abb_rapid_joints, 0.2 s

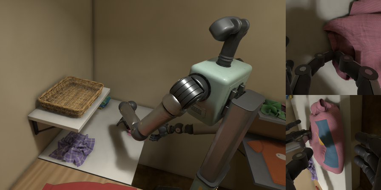R joints -32 -4 -17 96 -6 -11 161, 385 1 836, 75 38 -54, -47 -27 -84, 70, tips 0 -44 145, 23 43 147, 0 43 147, -23 43 147. L joints 23 13 -32 73 -59 -62 109, 532 95 833, 15 -10 -98, -92 -38 -11, 0, tips 0 9 146, 23 -78 145, 0 -5 147, -23 -78 145. Torso joints 925. Base. Camera -250 872 1833, 56 -64 -53, -69 -71 13
T_ROB_R: MoveAbsJ [-32.2,-4.5,-16.9,96.0,-5.5,-10.8,160.8], vmax, fine, tool0;
T_ROB_R: g_MoveTo 69.5;
T_ROB_R: Set_thumb [0.0,-44.2,144.9];
T_ROB_R: Set_index [23.0,43.0,146.6];
T_ROB_R: Set_middle [0.0,43.0,146.7];
T_ROB_R: Set_ring [-23.0,43.1,146.8];
T_ROB_L: MoveAbsJ [23.2,13.3,-32.3,72.5,-58.9,-62.1,109.0], vmax, fine, tool0;
T_ROB_L: g_MoveTo 0.0;
T_ROB_L: Set_thumb [0.0,8.7,145.7];
T_ROB_L: Set_index [23.0,-77.7,145.0];
T_ROB_L: Set_middle [0.0,-4.5,147.2];
T_ROB_L: Set_ring [-23.0,-77.6,145.3];
Set_torso [924.8];
Set_base [0.0,0.0,0.0];

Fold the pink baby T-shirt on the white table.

T_ROB_R: MoveAbsJ [-32.5,-4.3,-16.8,95.9,-5.6,-10.4,160.9], vmax, fine, tool0;
T_ROB_R: g_MoveTo 70.3;
T_ROB_R: Set_thumb [0.0,-44.8,144.6];
T_ROB_R: Set_index [23.0,42.8,146.7];
T_ROB_R: Set_middle [0.0,43.2,146.9];
T_ROB_R: Set_ring [-23.0,42.8,146.8];
T_ROB_L: MoveAbsJ [23.7,13.5,-33.6,72.5,-57.5,-62.2,108.1], vmax, fine, tool0;
T_ROB_L: g_MoveTo 0.3;
T_ROB_L: Set_thumb [0.0,-21.8,126.5];
T_ROB_L: Set_index [23.0,-78.2,145.2];
T_ROB_L: Set_middle [0.0,37.4,114.7];
T_ROB_L: Set_ring [-23.0,-78.3,145.0];
Set_base [0.1,0.1,0.0];
